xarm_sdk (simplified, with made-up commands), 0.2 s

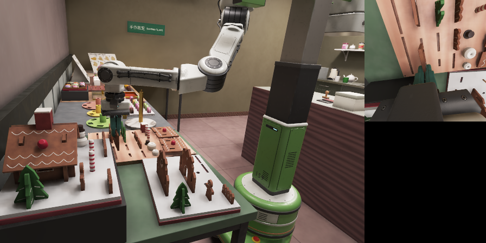R 840 73 87, 0 0 -100, -100 -4 0, 7. Base. Camera 927 888 404, -38 -87 -31, -92 38 7
arm.set_servo_cartesian([839.5, 72.7, 87.3, -180.0, 0.2, -87.8])
arm.set_gripper_position(62)
base.move(0.0, 0.0, 0.0)

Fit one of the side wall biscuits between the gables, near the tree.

arm.set_servo_cartesian([825.2, 101.4, 121.6, -180.0, 0.2, -79.9])
arm.set_gripper_position(72)
